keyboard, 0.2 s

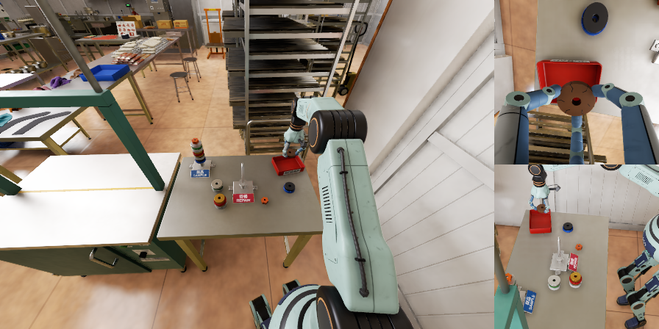R 226 583 652, -1 100 -1, -97 -1 25, 51, tips 0 -34 145, 28 17 146, -28 17 145. Base. Camera 718, 0 72 69, 100 0 0

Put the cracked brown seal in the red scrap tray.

> d9 f46 w4 e1 x15
